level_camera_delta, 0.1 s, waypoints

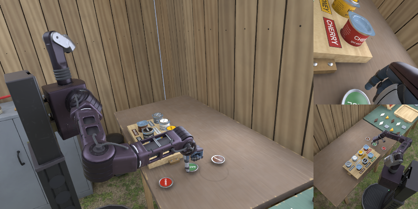R 72 529 676, 0 100 0, 49 0 87, 39, tips 12 4 104, 13 75 105, 5 36 62, -8 34 55, -18 33 50. Base. Camera 1374, -4 36 93, 99 12 0

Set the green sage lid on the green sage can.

R500508500500499500498t501500500i500499500m500500501r500500499l500500501 B500500500
